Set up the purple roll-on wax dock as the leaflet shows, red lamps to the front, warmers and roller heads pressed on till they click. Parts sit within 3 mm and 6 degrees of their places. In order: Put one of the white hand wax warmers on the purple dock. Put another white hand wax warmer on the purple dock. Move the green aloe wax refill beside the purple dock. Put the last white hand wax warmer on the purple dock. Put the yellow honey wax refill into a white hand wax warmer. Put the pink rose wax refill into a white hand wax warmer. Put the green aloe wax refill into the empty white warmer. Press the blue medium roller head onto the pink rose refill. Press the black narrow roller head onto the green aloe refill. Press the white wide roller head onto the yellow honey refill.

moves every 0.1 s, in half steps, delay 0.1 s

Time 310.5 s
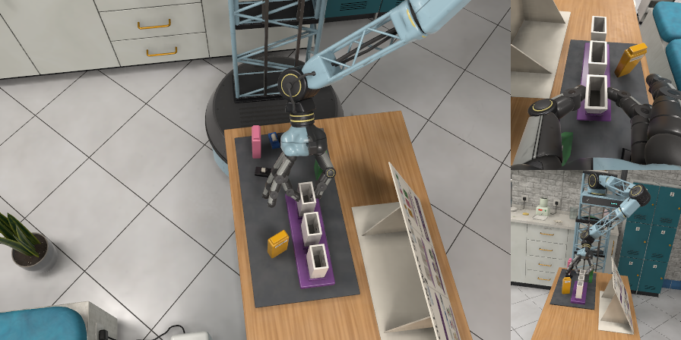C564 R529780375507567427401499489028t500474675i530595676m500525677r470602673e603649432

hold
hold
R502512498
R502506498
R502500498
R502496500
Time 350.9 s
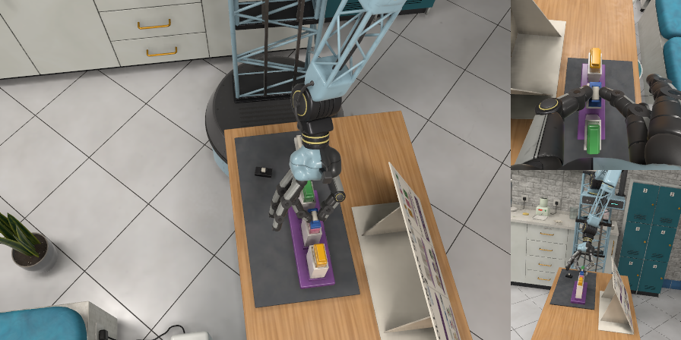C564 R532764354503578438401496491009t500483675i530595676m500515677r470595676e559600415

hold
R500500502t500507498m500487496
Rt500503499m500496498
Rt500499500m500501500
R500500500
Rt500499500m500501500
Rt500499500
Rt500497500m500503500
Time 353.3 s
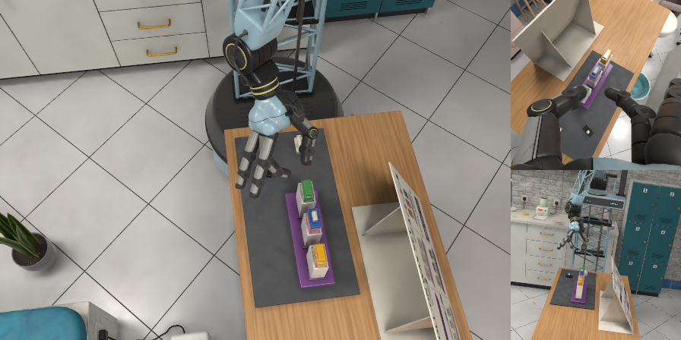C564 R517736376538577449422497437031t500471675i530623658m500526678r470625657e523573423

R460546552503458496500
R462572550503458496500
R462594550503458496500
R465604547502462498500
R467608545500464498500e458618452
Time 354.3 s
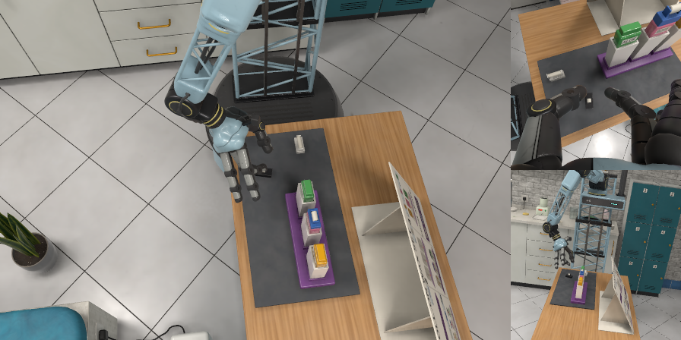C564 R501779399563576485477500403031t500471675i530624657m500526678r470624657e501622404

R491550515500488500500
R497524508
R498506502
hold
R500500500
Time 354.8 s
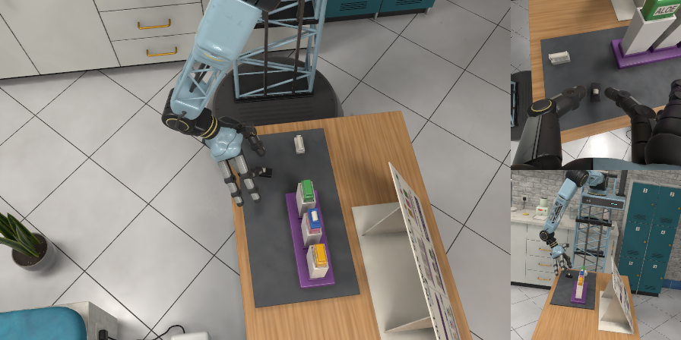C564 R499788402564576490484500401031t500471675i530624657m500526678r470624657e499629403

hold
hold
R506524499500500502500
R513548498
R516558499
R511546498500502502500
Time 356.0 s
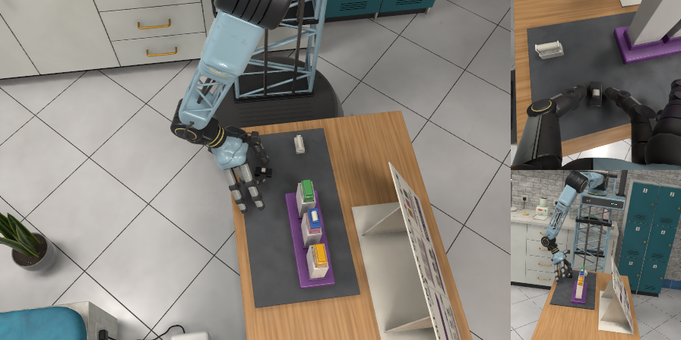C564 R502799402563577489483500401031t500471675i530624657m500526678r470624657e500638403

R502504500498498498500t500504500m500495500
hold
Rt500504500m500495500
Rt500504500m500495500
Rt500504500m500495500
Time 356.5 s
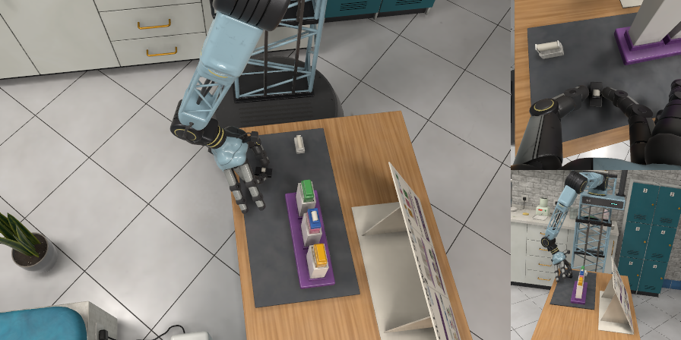C564 R502800402564576489484499401020t500476675i530624657m500520678r470624657e499639403

Rt500504500m500495500
Rt500504500m500495500
Rt500501500m500497499
Rt500503499i500495505m500493497r500496503
R500500500i500493506r500493506
Rt500505498i500493506m500492497r500493506
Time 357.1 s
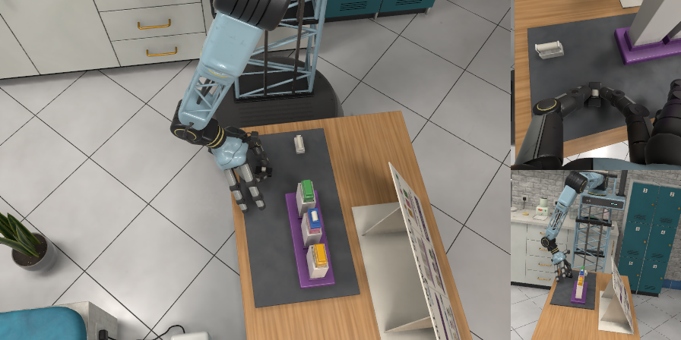C564 R502800402564576489484499401013t500479676i530621660m500515677r470621660e499639403

Ri500492506r500492506
R500496500i500492506m500494498r500492506
R502472498500502500500t500505499i500492506m500493498r500492505
R505444495500508500500i500492505m500495499r500492505
R514424488500518500500t500503499i500495503m500497499r500494504
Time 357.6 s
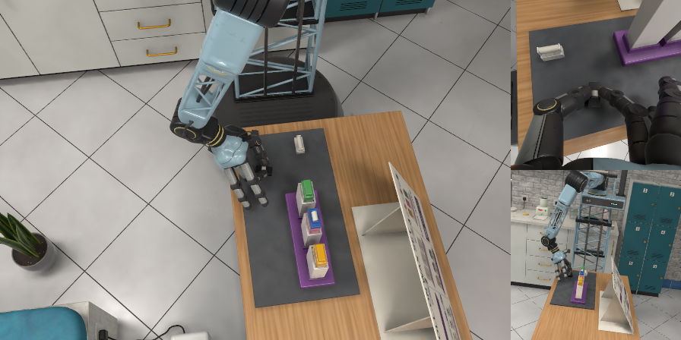C564 R502794401564576488482499402010t500481675i530609669m500514677r470609669e500633403

R522418482500530500500i500498501r500495503
R529420477500536500500t500502499i500499501r500498501e518412511
R529422475500538500500i500499500m500496499r500500499
R531426475500538500500
R531430473500538498500t500504499m500494498r500500501
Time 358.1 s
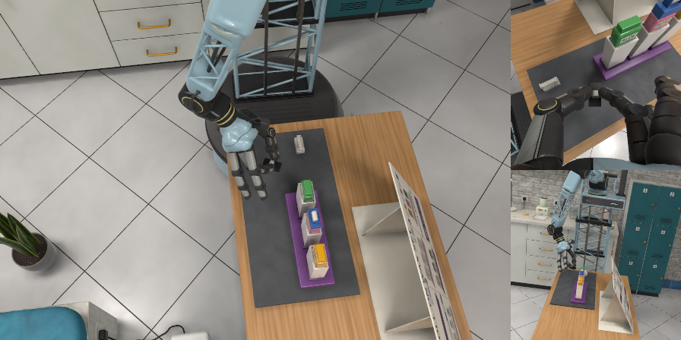C564 R508774395557577470454499411010t500481675i530605671m500514678r470605670e504611406

R531436473500538498500i500497502m500493498r500497502
R531442473498540500500t500505498i500494503m500492497r500493504
R531450473498540500500t500506498i500492504m500491497r500495503e536444517
R531458473500540500500i500493503m500491496r500494503e542454516
R533466474500538500500t500506498i500495502r500495502e544462514
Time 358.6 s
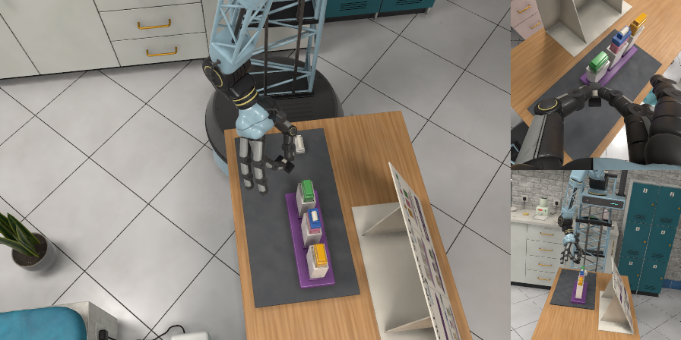C564 R516761388543576452426500432007t500482675i530598674m500512677r470600674e511595411

R531474473498538500500t500507498i500497502m500491496r500497501e547470511
R531482473498538500500r500497501e552480507
R532490471498540500500e560486505
R534494472500540500500
R533498474500540500500
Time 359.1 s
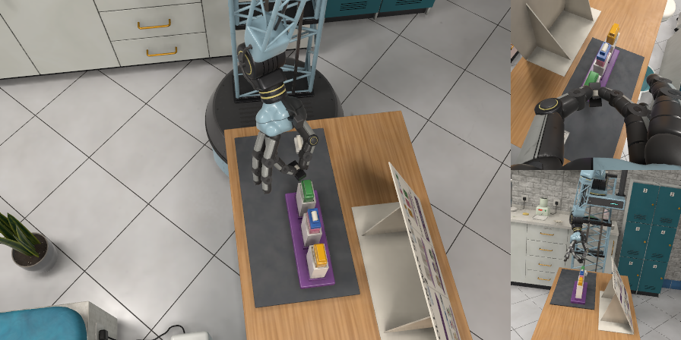C564 R523756381525576440408500461007t500483675i530595676m500513678r470595676e524590413

R533500474500540502500
R531502473498538502500
R526510478498528502500
R517520487500518500500
R505518493500510500500t500504499i500499500m500491497
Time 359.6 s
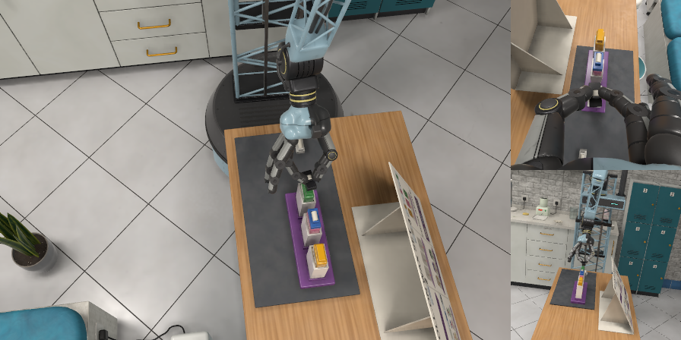C564 R530758375508576436401500487007t500483675i530595676m500513678r470595676e537591414

Rm500492497
R502500498t500503499m500493498
Rt500502499i500505498m500496498r500504498
Ri500508496r500508496
Ri500509495r500509496
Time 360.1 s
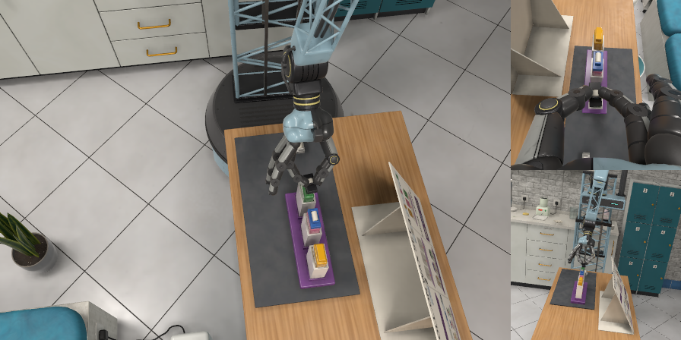C564 R530759375507576435401500489008t500482675i530598675m500513678r470598675e539592413

Ri500507496r500508496
R500500500500504500500t500503499i500504498m500494498r500503498
R498500500500508502500t500504499i500501500r500499500
R498500500502510502500i500498501r500497501e526500505
R498500500502512502500i500496502r500497502
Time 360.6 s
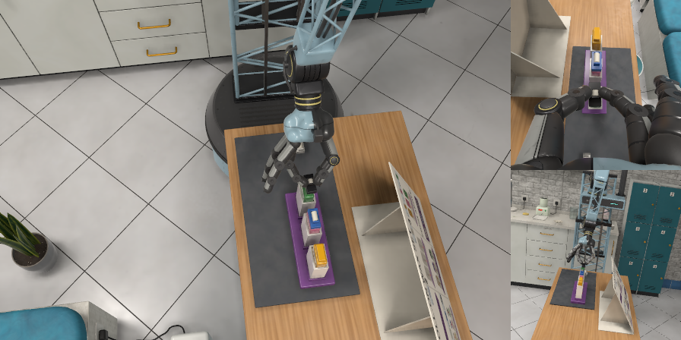C564 R530759375504576435400499493010t500481676i530604672m500514678r470603672e541592414

R498506498502510500500
R500514500500506500500
R498518500
R500518500
R500516500
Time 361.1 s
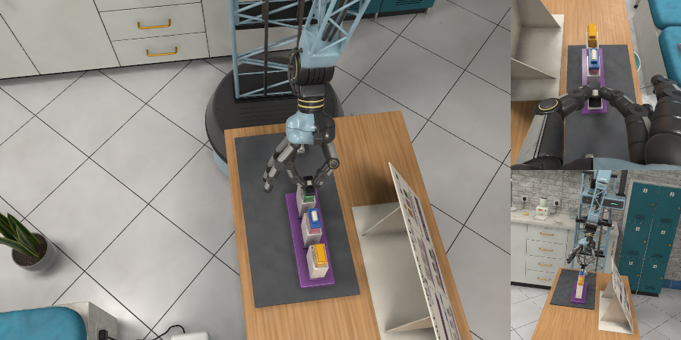C564 R529762374501576435400499498010t500481676i530601673m500514678r470601673e543595413

R500518500t500505498i500498501m500491497r500498501
R500522500t500506497i500496502m500490496r500496502
R502524500t500507498i500495502m500488496r500495502
R502522500t500508497i500496502m500487495
Rt500509497m500485494r500497501
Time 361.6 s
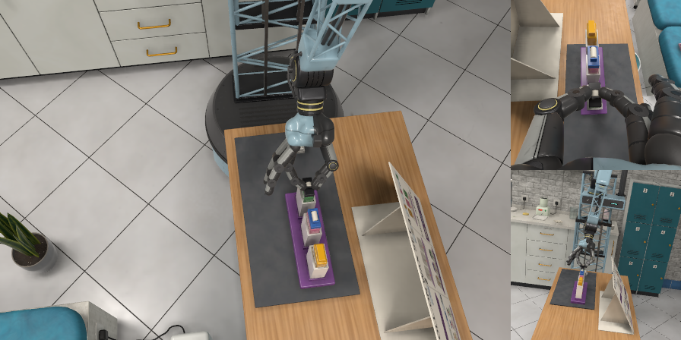C564 R529764374500576435400499498009t500482675i530597675m500514677r470596675e543598412

Ri500498501m500484494
hold
Rt500509497
hold
R502518500
R502520500
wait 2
R502512500
R502504500
R502502500
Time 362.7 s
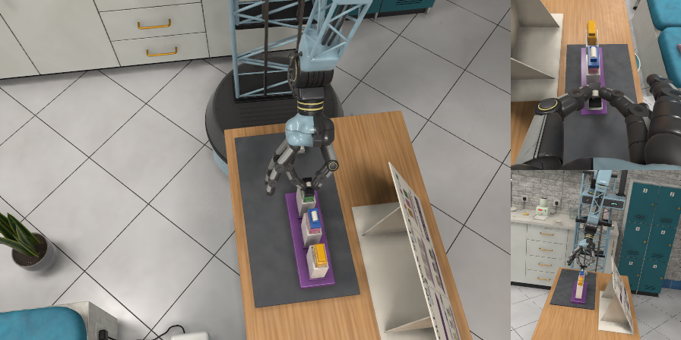C564 R529764374500576435400499498009t500482675i530595676m500514677r470595676e543597412

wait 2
Rt500505498m500492497
R500502500t500501500m500499500
Rt500499500m500501500
hold
Rt500499500m500501500
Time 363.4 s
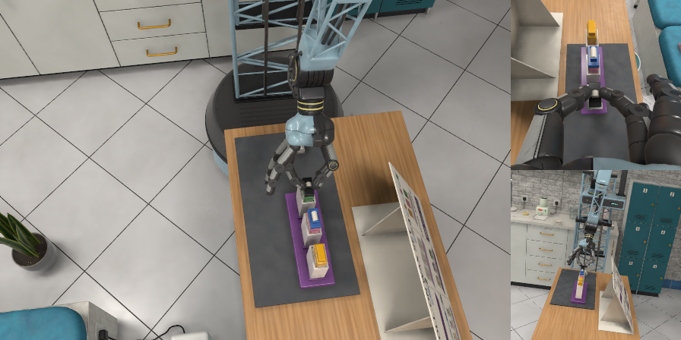C564 R529764374501576435400499498012t500480675i530595676m500516677r470595676e543597412

Rt500498500m500501500
Rt500494500i500502499m500506500r500502499
Rt500490500i500514492m500512500r500514493
Rt500489500i500520489m500513500r500520489
Rt500495500i500518489m500507500
Rt500500501i500513491m500501501r500515489
R502484502i500511492r500511491e507486507
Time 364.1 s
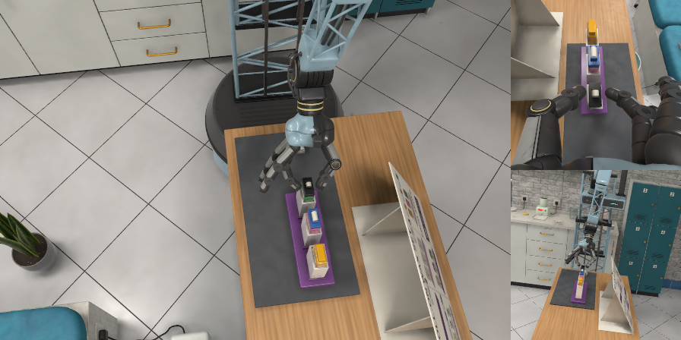C564 R529764374501576436400499498035t500470675i530614665m500528677r470614666e543597412

R501460504i500508494r500509493e505460519
R501454527t500501500i500505496m500499500r500505496e502456521
R497476560500498500500e500480510
R496510587500496500500i500502498e504520491
R497540595500494500500r500502498e507560475
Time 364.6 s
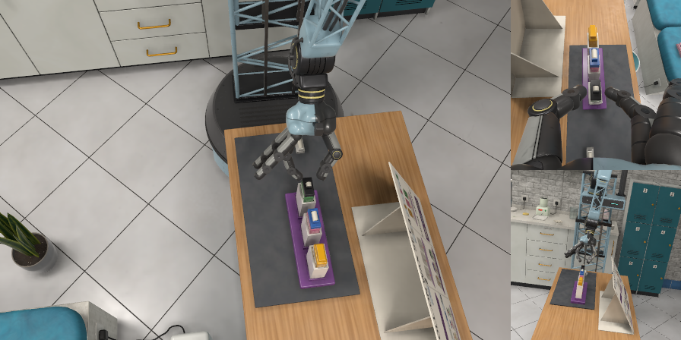C564 R529758382501576436400499497031t500472676i530623659m500526678r470623659e544592415

R499560597e508588465
R499568597500496498500i500503497e511606463
R499566597500496498500
R499566597500494500500
R501566598498494500500e509628473
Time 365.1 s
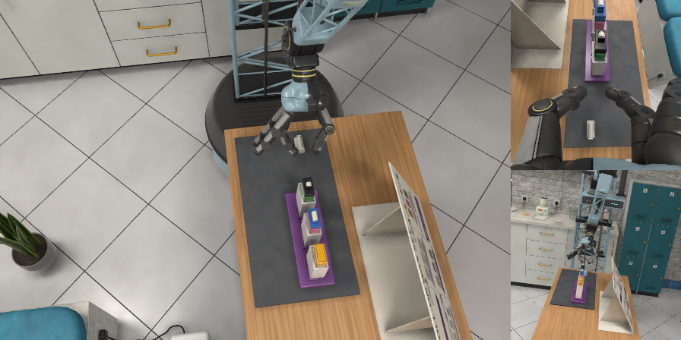C564 R529772406504577436400499493031t500472676i530622659m500526678r470623659e546617406

R499566595e510634479
R499558583500496498500e508620489
R499550559
R500536535
R499518516
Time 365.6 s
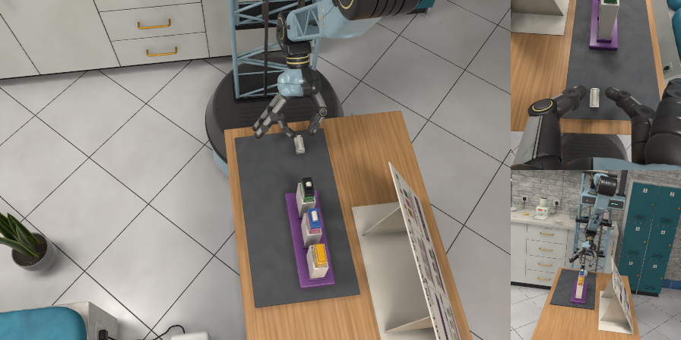C564 R529786426507577436401500489031t500472676i530622659m500526678r470623659e548643404

R499506504
hold
hold
R500500500
hold
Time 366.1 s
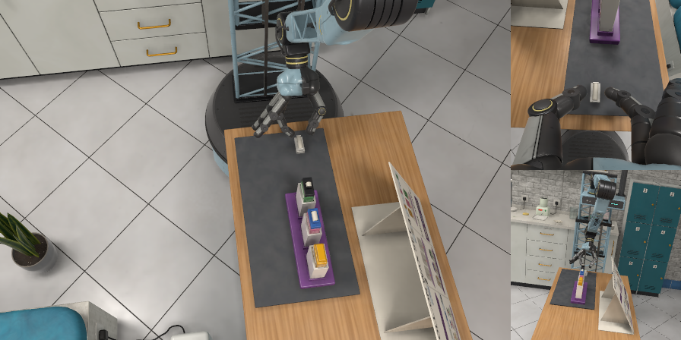C564 R529788427507577436401500489031t500472676i530622659m500526678r470623659e547644404

R500504500
R501524494
R502546490500498500500
R502554488e504546503
R500544490
R501526496
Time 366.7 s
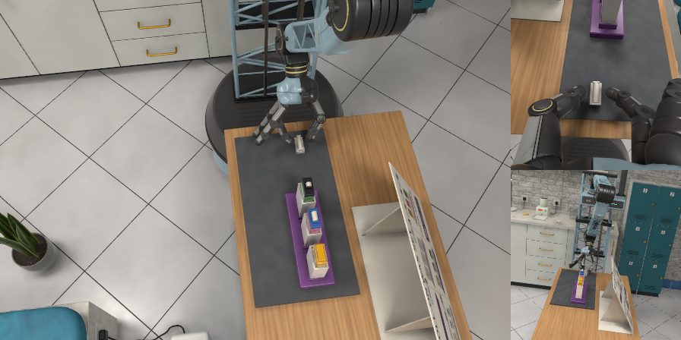C564 R530797425508576436401500488031t500472676i530622659m500526678r470623659e547652404

R500512498
hold
hold
hold
R498500500t500502500i500502498m500498500r500502498
R498502500502500500500t500505500m500495500
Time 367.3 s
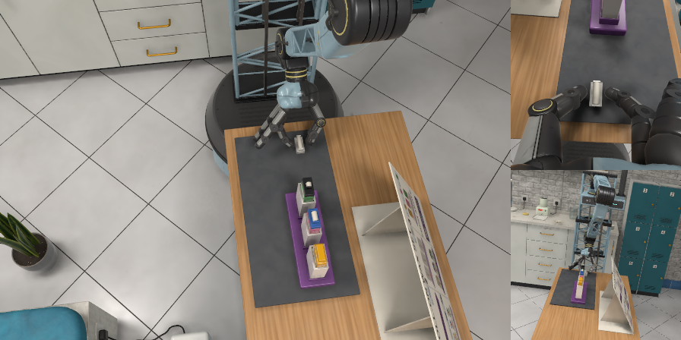C564 R530799424507577436401500489031t500472676i530622659m500526678r470623659e547653404

Rt500505500m500495500
Rt500505500i500503497m500495500
Rt500505500m500495500
Rt500505500m500495500
Rt500505500m500495500
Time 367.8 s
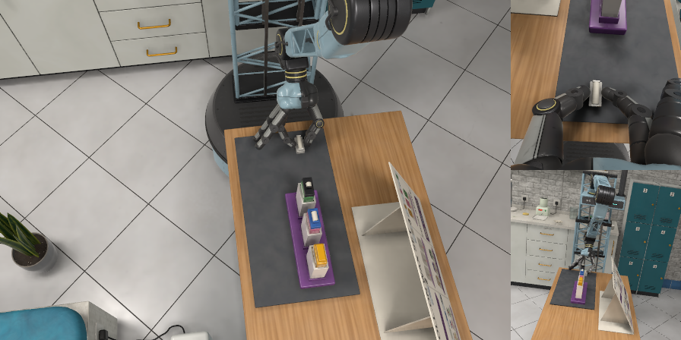C564 R529799424507577437401500489016t500479676i530621661m500519678r470622660e547653404

Rt500505500m500494500
Rt500501499m500498499
Rt500504498i500502498m500494497r500501499
Ri500498502m500493497r500497503
Rt500505498i500496503m500493497r500494505
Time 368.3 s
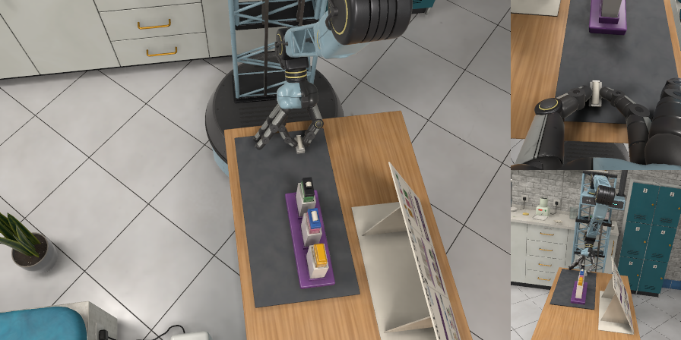C564 R529799424507577437401500489011t500482676i530619662m500516678r470621661e547653404

Rt500504499i500496503m500495499
R500496500r500496503
R501470496i500496503
R501440486i500496503e504434499
R503416464t500503499m500494498r500498501e506396503
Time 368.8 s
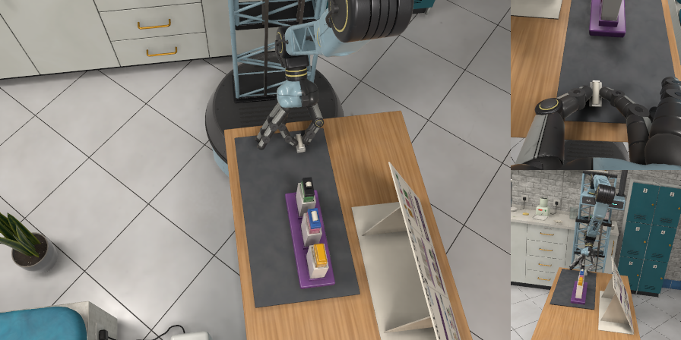C564 R530794423507577437401500489011t500482676i530613666m500516678r470615665e547647404

R502410443e511370508
R503408429i500499501r500497502e521358518
R503408425r500495503e517362528
R505410426i500500499
R503412425i500502498r500496503
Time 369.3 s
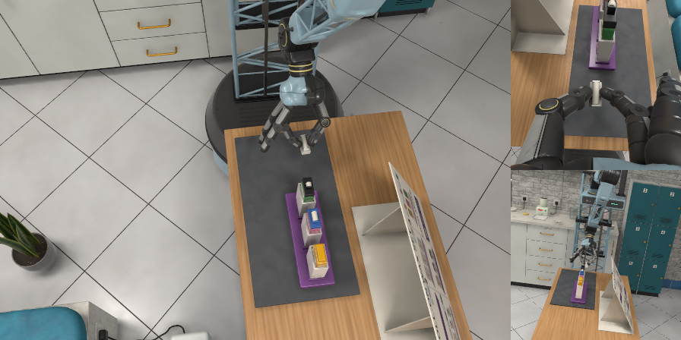C564 R530771407507577437401500488011t500482676i530612668m500516678r470609669e550613408

R504410423r500497502
R504408421r500498501e489372549
R505412416r500499500
R505422407
R504440397
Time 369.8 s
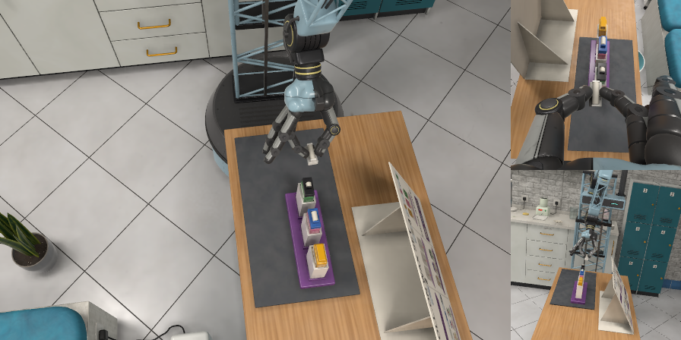C564 R532749386507577437401500489011t500482676i530609670m500516678r470606670e545583420

R506458389e487452528
R507482383
R509504382t500504498m500493497
R505522383i500504497m500492497r500498502
R504536387t500506498i500503498m500491496r500495503e497550469
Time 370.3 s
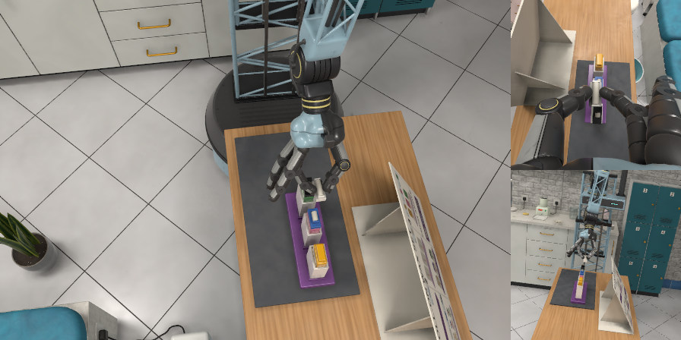C564 R533746357507577437401500488010t500482675i530609670m500515678r470607670e541580421

R506544389i500501499m500490496r500493504e500560465
R509546392t500507498i500501499m500489496
R504544413r500495503
R500542445i500502499r500495502
R500530476t500507497m500488495
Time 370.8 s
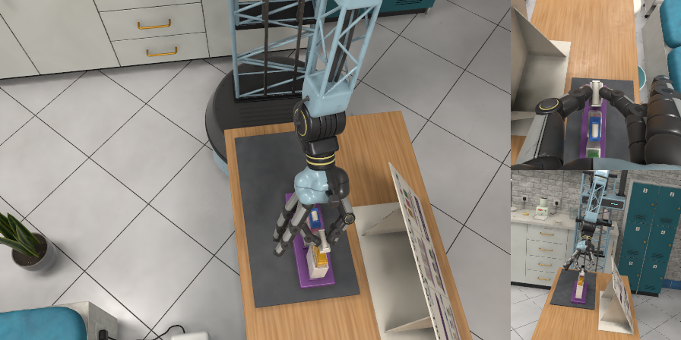C564 R534757334507578437401500489010t500482676i530605672m500515678r470598675e539594413

R504514491
Rt500506498m500490496r500498501
Rt500504499m500494498r500499500
Rt500503499i500504497m500495498r500504498
Ri500505496r500508496
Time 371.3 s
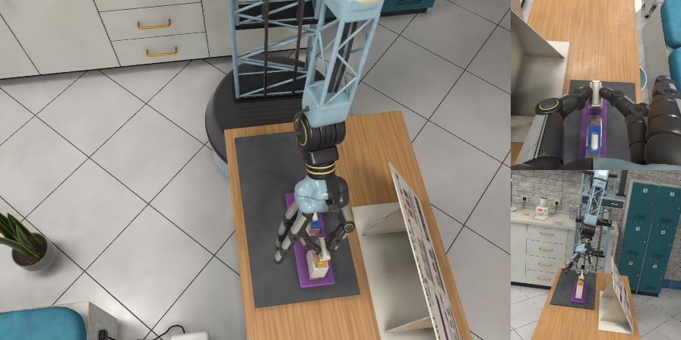C564 R534759333507577437401500488010t500482676i530607671m500515678r470595676e539596412

Ri500506496r500509496
R498502500500502502500t500504499m500493498
R496508501499504506500i500505496r500502499
R498512502497506506500t500505498i500502499r500498501
R500514500497504504500m500492497
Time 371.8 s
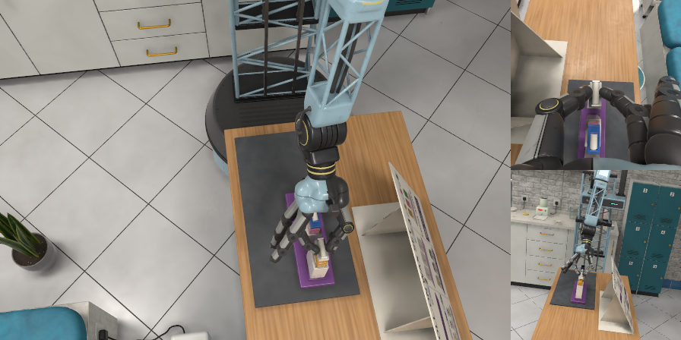C564 R534760333504577436400498491010t500482676i530610669m500515678r470603672e544598412

R498516500i500500499r500496502
R498516500
R500516502i500497502r500498501
R502518502t500505498i500493504m500491496r500499501
R500524502t500507498i500492505m500489496r500497501
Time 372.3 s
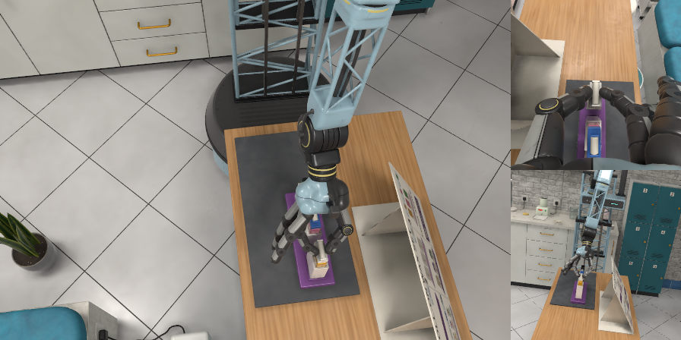C564 R534763333503576435400497491009t500483675i530608670m500515678r470600674e545601411

R500526500m500488496r500496502
R500526502t500508497i500494503m500486495
Rt500510497m500485495r500498501
Rm500484494r500498501
Ri500496501
Ri500496501
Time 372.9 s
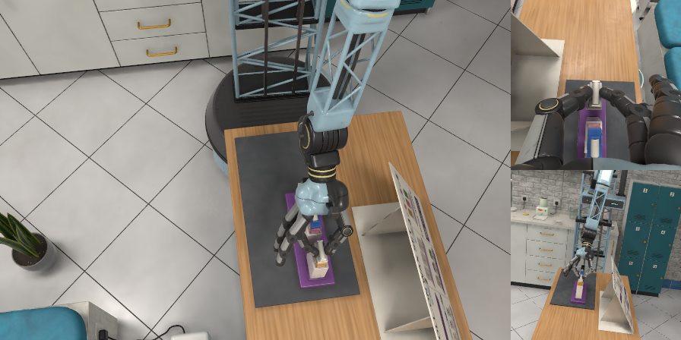C564 R534764332503576435400497491009t500483675i530596676m500515677r470595676e545602411

hold
R500512502
R500504502
R498502502e508498501
Re508500501
hold
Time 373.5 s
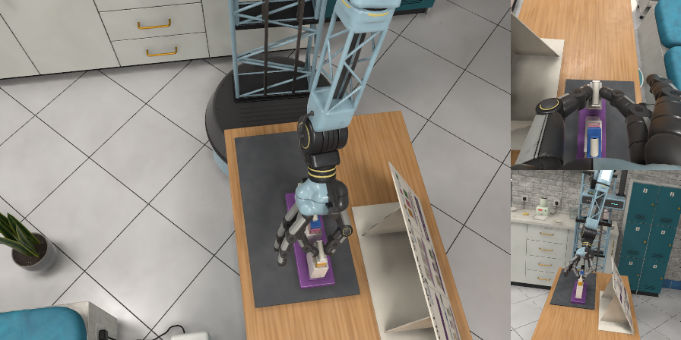C564 R534764333503576435400497491009t500483676i530595676m500515678r470595676e546602411

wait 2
R500502500t500506498m500490497
Rt500501500m500498500
R500500502t500499500m500501500
hold
R500502500t500499500
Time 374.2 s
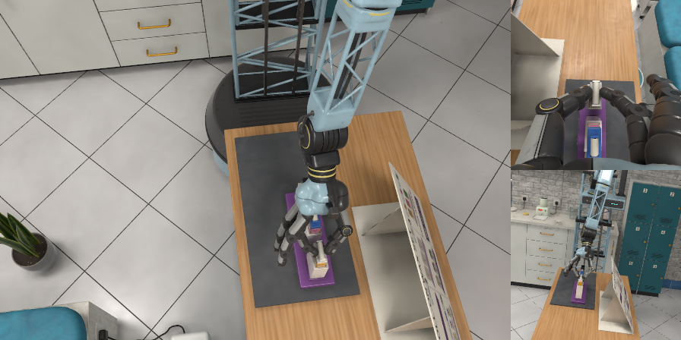C564 R534764333503576436400497491012t500482676i530595676m500517678r470595676e546601411

Rt500499500m500501500
Rt500495500i500502499m500504500r500502499
Rt500491500i500513493m500509500r500514492
Rt500488500i500520489m500509500r500517491
Rt500492500i500518490m500506500r500516490
Rt500497500i500516489r500515489
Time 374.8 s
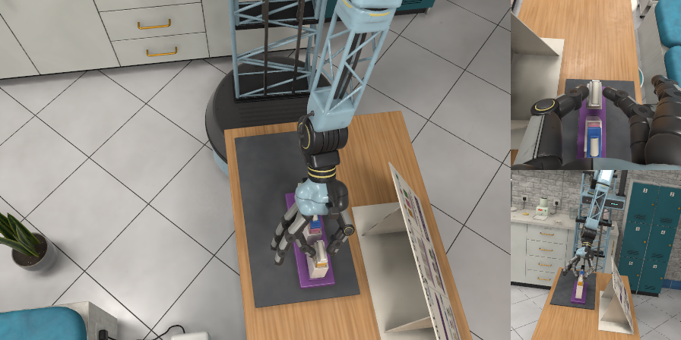C564 R534764333503577436400497491029t500472676i530610668m500525678r470609669e546602411

R500484502t500499500i500511492m500502500r500513490
R499458506t500496500i500508493m500505500
R498434522t500494500m500507500r500505496
R497426552t500495500i500501499r500502498
R494432578m500503500
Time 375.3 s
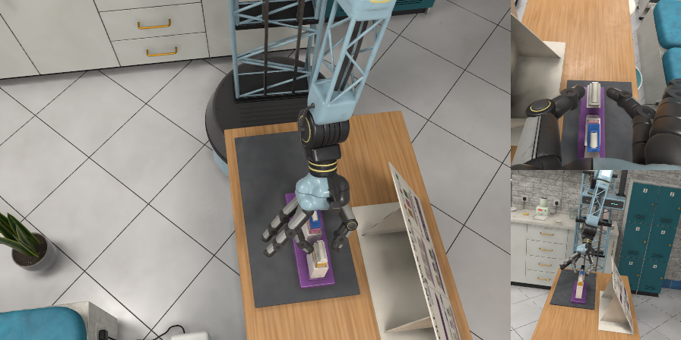C564 R533755336503576436400497491041t500467676i530620661m500531678r470623658e545591415

R491440594i500503497r500501499e509428540
R492452590i500504496
R493464572
R496480546
R498492522
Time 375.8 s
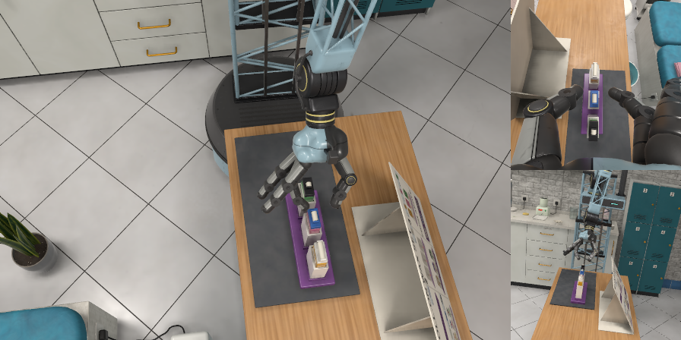C564 R532742356503576435400497491045t500465676i530621661m500533678r470624657e546577423

R501498508
hold
hold
hold
hold
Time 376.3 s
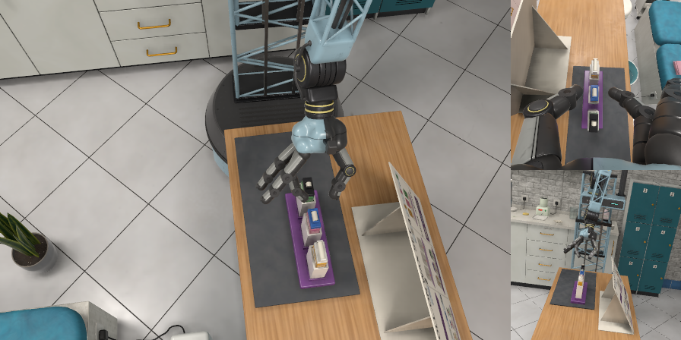C564 R532742358503576436400497491045t500465676i530621660m500533678r470624657e546576424

hold
hold
hold
hold
hold
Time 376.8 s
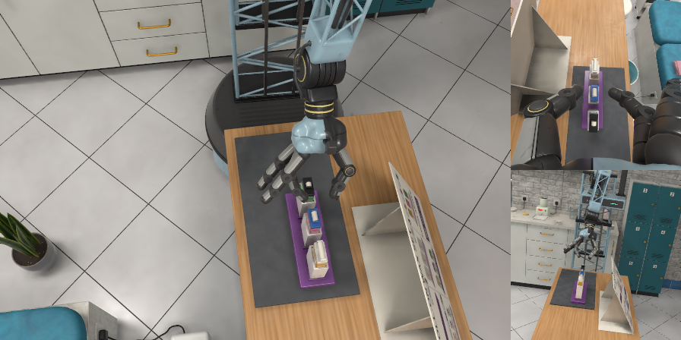C564 R532742358503577436400497491045t500465676i530621660m500533678r470624657e546576424

hold
hold
hold
hold
hold
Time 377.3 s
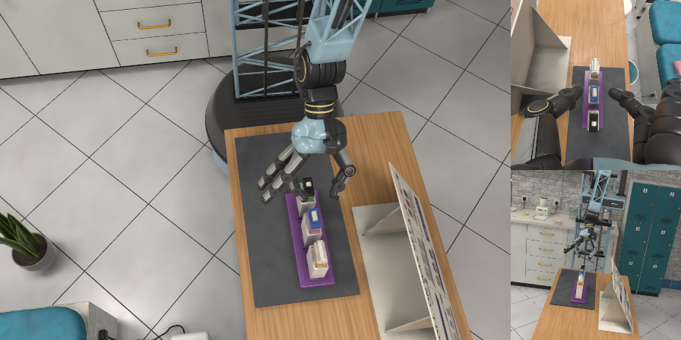C564 R532742358503577436400497491045t500465676i530621660m500533678r470624657e546576424

done
